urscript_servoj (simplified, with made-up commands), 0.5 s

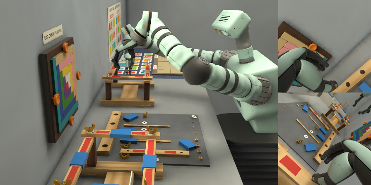R joints 98 44 -37 58 143 -119 -11, 632 -133 195, 1 1 -100, -1 100 1, 35, tips 12 15 104, 17 63 105, 3 63 105. L joints 118 63 -60 85 117 -114 87, 619 180 302, 0 -1 -100, -100 -3 0, 35, tips 13 -16 104, 17 -63 105, 4 -63 105. Torso joints 133. Base. Camera 470 1400 625, 7 -94 -33, -100 -7 0
right: servoj([1.7187, 0.7766, -0.6524, 1.0077, 2.4968, -2.0850, -0.1872])
right: rq_move(144)
right: set_thumb([0.012, 0.015, 0.104])
right: set_index([0.017, 0.063, 0.105])
right: set_middle([0.003, 0.063, 0.105])
left: servoj([2.0583, 1.0972, -1.0434, 1.4920, 2.0348, -1.9932, 1.5251])
left: rq_move(145)
left: set_thumb([0.013, -0.016, 0.104])
left: set_index([0.017, -0.063, 0.105])
left: set_middle([0.004, -0.063, 0.105])
set_torso([0.133])
set_base([0.000, 0.000, 0.0000])

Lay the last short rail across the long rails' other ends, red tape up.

right: servoj([1.7537, 0.7121, -0.6971, 1.2822, 2.4105, -1.9154, 0.0555])
right: set_thumb([0.012, 0.014, 0.104])
right: set_middle([0.004, 0.063, 0.105])
set_base([0.000, 0.000, -0.0001])
